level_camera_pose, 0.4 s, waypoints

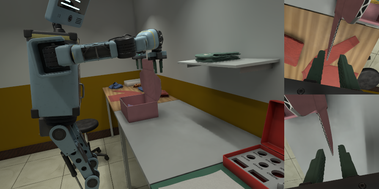R 91 136 1139, 1 100 -5, 96 0 29, 25. L -32 135 1520, -2 100 6, -95 0 -30, 25. Base. Camera 466, -2 24 97, 100 10 0
R523534535501600495596500529025 L492534630498600506405500470025 B500500500

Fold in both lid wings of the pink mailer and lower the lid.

R522536533500600498596500528025 L492536632499600503404500471025
